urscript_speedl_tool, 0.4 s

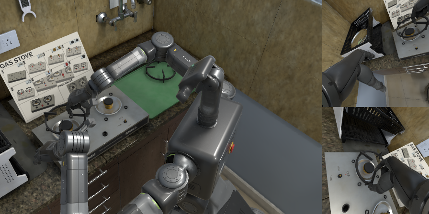R -284 1038 923, -3 100 0, -100 -3 3, 31, tips 15 16 124, 14 78 125, 6 45 63, -10 42 56, -22 41 51. L -282 929 605, 0 100 0, 89 0 -45, 96, tips 15 12 123, 21 -106 124, 4 -106 125, -13 -107 122, -28 -104 102. Base. Camera 2039, 4 72 69, 100 -6 0

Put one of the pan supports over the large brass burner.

speedl(in_tool([0.013, 0.008, 0.070, 0.00, 0.00, 0.00]), a=5) # right
rq_move(214) # right
set_thumb([0.000, 0.000, 0.000]) # right
set_index([0.000, 0.000, 0.000]) # right
set_middle([0.000, 0.000, 0.000]) # right
set_ring([0.000, 0.000, 0.000]) # right
set_little([0.000, 0.000, 0.000]) # right
speedl(in_tool([0.001, 0.000, 0.000, 0.00, 0.00, 0.00]), a=5) # left
rq_move(0) # left
set_thumb([0.000, 0.000, 0.000]) # left
set_index([0.000, 0.000, 0.000]) # left
set_middle([0.000, 0.000, 0.000]) # left
set_ring([0.000, 0.000, 0.000]) # left
set_little([0.000, 0.000, 0.000]) # left
set_base([0.000, 0.000, 0.000])
